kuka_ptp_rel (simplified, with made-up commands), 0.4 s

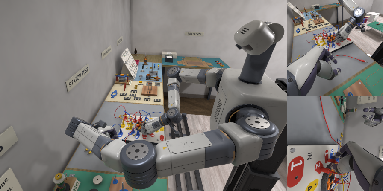R joints 75 36 -120 126 -3 -76 49, 471 -108 55, 58 -41 -71, 58 82 0, 2, tips 15 34 125, 16 59 126, 6 43 73, -10 40 65, -21 39 59. L joints 81 28 -91 55 132 -88 -57, 554 135 157, -50 0 -87, 0 100 0, 9, tips 16 -30 124, 15 -64 125, 7 -43 74, -10 -41 66, -21 -39 60. Torso joints 719. Base. Camera 300 658 744, 21 -85 -48, -97 -25 3

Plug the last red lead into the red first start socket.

R: PTP_REL {A1 -1.61, A2 0.19, A3 -0.28, A4 -1.79, A5 -0.38, A6 1.74, A7 0.44}
R: GRIP(0.0)
R: SET_thumb({thumb_x 5.6, thumb_y 34.8, thumb_z -19.6})
R: SET_index({index_x 7.8, index_y -35.1, index_z -22.6})
R: SET_middle({middle_x 0.1, middle_y -0.2, middle_z -3.6})
R: SET_ring({ring_x 0.1, ring_y 0.0, ring_z -3.6})
R: SET_little({little_x 0.1, little_y 0.5, little_z -3.0})
L: PTP_REL {A1 -0.02, A2 -0.33, A3 -0.02, A4 -0.51, A5 0.00, A6 -0.15, A7 -0.09}
L: GRIP(8.9)
